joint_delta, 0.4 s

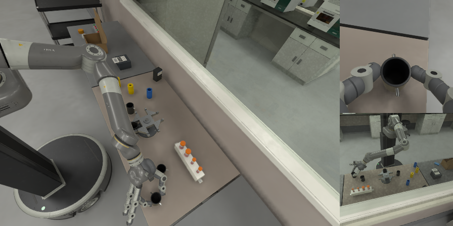R joints 4 105 -72 101 -41 -35 -109, 311 -637 67, -8 -74 -67, -100 10 1, 41, tips 0 -34 176, 30 122 159, 0 30 178, -30 122 159. Torso joints 768. Camera 226 -703 788, 48 38 -79, 72 -69 11

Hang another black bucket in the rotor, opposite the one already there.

R500500500500500500500483t500515496i500489509m500479494r500489509
